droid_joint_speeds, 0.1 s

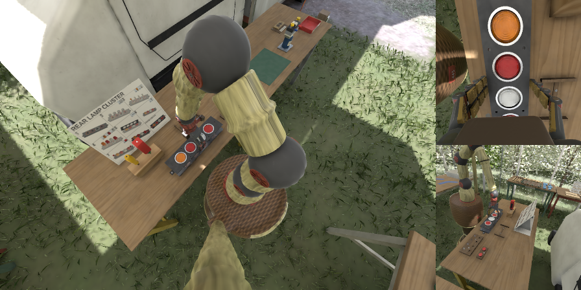R joints -6 -3 45 116 -1 22 -97, 394 39 75, 0 -1 -100, 97 23 0, 99. Torso joints 270. Base. Camera 21 157 897, 31 -24 -92, -60 -80 0

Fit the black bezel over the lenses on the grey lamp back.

[0.03, 0.14, 0.12, -0.07, 0.07, -0.21, -0.05, 0.30, 0.000, 0.000, 0.000, 0.00]
